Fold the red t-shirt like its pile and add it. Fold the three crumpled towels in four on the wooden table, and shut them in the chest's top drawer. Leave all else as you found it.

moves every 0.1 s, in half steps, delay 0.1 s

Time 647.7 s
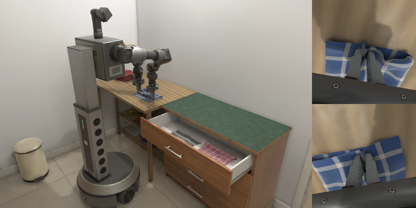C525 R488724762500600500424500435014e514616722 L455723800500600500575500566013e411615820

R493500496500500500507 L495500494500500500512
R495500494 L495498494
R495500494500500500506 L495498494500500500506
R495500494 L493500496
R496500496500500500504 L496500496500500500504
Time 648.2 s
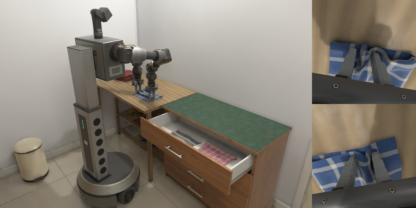C525 R487724761500600500424500435031e515617722 L454723799500600500575500566030e410616820

R496500496 L496500496
L497500497
hold
R500502500
L500502500
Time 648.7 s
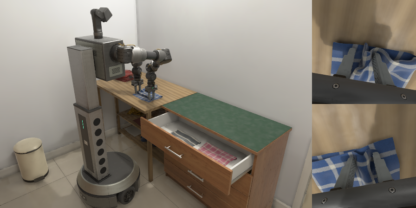C525 R486724760500600500424500435035e515617721 L453723798500600500575500566034e410616821

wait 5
R499502499
hold
R497502500500500500506
R496502498
R496502496500500500507
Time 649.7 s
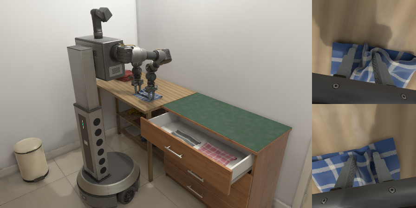C525 R486725760500600500424500435039e515617721 L453724799500600500575500566034e410616820

R495502494
R495502494500500500506
R495502494
R495500494499500501505
R495500494
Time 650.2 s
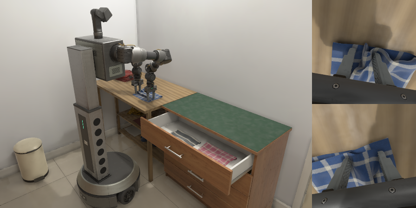C525 R485725759501600501424501435053e515617721 L453724798500600500575500566034e410616820

hold
R499500499
hold
hold
L500496500
L499492501500500500496
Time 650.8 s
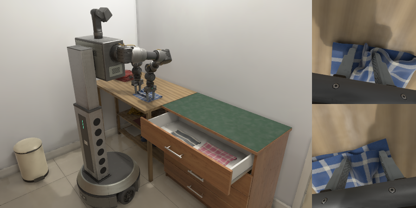C525 R484725758500600500424500435057e515617721 L453724799500600500575500566034e410616820

L500490503
L500492503500502500485
L504496504
L505498506501500501495
L505500506
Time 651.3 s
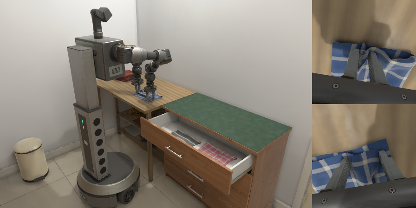C525 R484725758500600500424500435057e515617721 L453722799500600500576500565014e410615821

L504500504
hold
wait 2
L500500500500500500493
L500500500500500500493
L500498500500500500493
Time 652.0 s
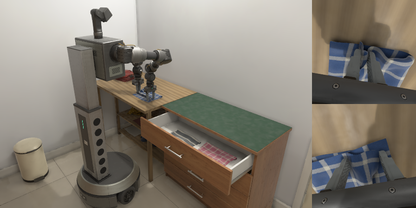C525 R484725758500600500424500435057e515617721 L454722800500600500576500565014e411615820

hold
hold
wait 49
L500492497499502501500
L502484496496502504500
L503476494493502507500
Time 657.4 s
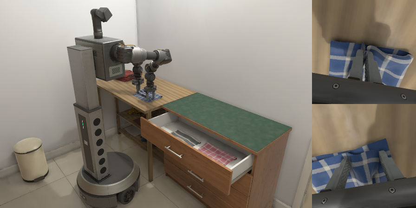C525 R484725758500600500424500435057e515617721 L454721800499600499576501565006e411614820

L503472492491504508500
L500472489490504510500
L497472489491506511500
L492476483491506511500
L488478478491506511500
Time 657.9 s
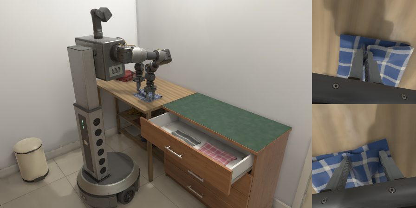C525 R484725758500600500424500435057e515617721 L454714797490599492578512561006e413610819

L486484480491506511500
L491488484494504508500
L495494491
hold
hold
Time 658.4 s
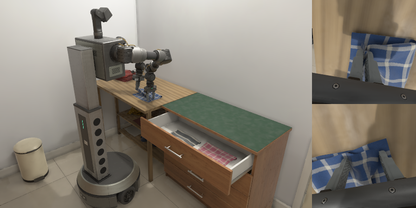C525 R484725758500600500424500435057e515617721 L452711794484598488579521558006e415608818

hold
L495496494497500503500
L490492490497500506500
L488488487497502506500
L486488485497502506500
L485490487497500506500
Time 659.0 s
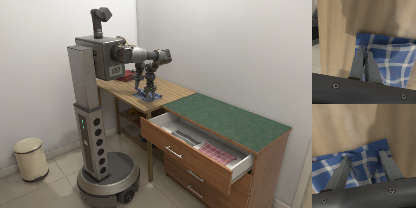C525 R484725758500600500424500435057e515617721 L450709792481597486579524557006e415608818

L486490488497500506500
L490494493496500504500
hold
hold
hold
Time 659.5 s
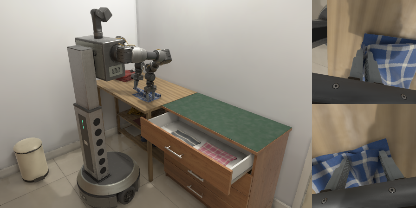C525 R484725758500600500424500435057e515617721 L447708790477596483578528557006e414607818

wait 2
L499506499
L496514498501498499500
L493522498501496499500
L493524501500496500500e497512500
L493526501500496500500e499510499
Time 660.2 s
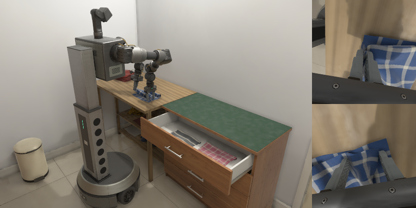C525 R484725758500600500424500435057e515617721 L447711789478596483577527558006e414609818

L496526501e500512497
L498526504503496497500e496520501
L503526509504496496500e493518501
L507524513504496493500
L509522516506498492500
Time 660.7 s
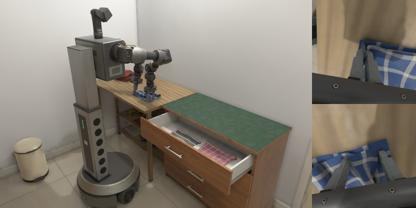C525 R484725758500600500424500435057e515617721 L446718791481597485575525561006e413613818

L511518517509498489500
L515514519510498488500
L516512517512498486500
L518510519512498486500
L518510519512498486500
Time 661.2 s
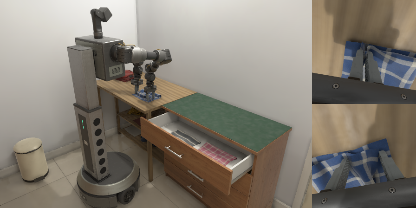C525 R484725758500600500424500435057e515617721 L450722795491599492576512564006e412615819

L518508519512498486500
L514506515509498489500
L510506510507500493500
L503504506504500496500
L501502501
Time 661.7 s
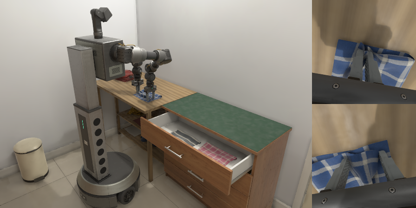C525 R484725758500600500424500435057e515617721 L453724799500600500576500565006e410616820

hold
hold
hold
L501502501503500497500
L501504501506500495500
L501504501506500492500
